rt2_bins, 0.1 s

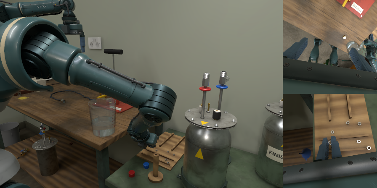R 460 -397 725, 65 -13 -75, -19 -98 1, 9. L 484 27 1175, 0 0 -100, 0 -100 0, 110. Base. Camera -317 -609 1231, 91 31 -29, 32 -95 0

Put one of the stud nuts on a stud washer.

0 125 120 143 128 128 118 254 128 128 128 128 128 128 0 128 128 128
